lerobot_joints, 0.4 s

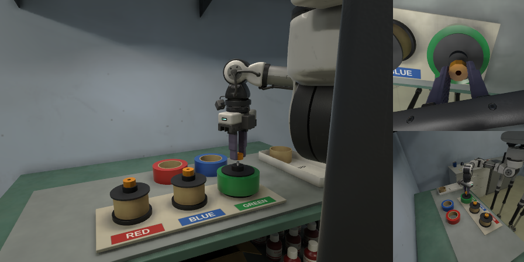R joints 79 90 -81 120 -86 97 -155, 636 -136 930, 0 0 -100, 29 -96 0, 27. Torso joints 617. Base. Camera 87 255 1140, 88 -42 -21, -44 -90 -4
{"j1.pos": 78.6, "j2.pos": 90.2, "j3.pos": -81.2, "j4.pos": 119.9, "j5.pos": -85.7, "j6.pos": 97.5, "j7.pos": -155.1, "grip.pos": 24, "t1.pos": 616.7, "forward.pos": 0.0, "left.pos": 0.0, "turn_left.pos": 0.0}

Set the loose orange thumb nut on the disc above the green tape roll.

{"j1.pos": 78.7, "j2.pos": 89.2, "j3.pos": -83.0, "j4.pos": 120.0, "j5.pos": -87.4, "j6.pos": 96.4, "j7.pos": -155.2, "grip.pos": 0, "t1.pos": 616.7, "forward.pos": 0.0, "left.pos": 0.2, "turn_left.pos": 0.0}
